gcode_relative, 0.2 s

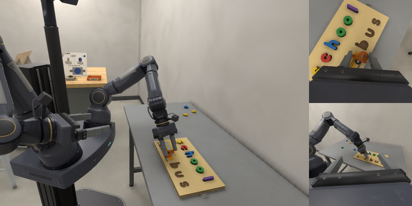R 295 -225 293, 51 84 -17, 86 -52 4, 110. L 515 17 65, 40 -30 -87, -60 -80 0, 50. Base. Camera 581 -654 558, -21 91 -36, 97 24 5

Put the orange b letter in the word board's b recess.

T2 G91 G1 X0.5 Y-2.9 Z-0.4 A0.3 B0.3 C-0.6 S39.9
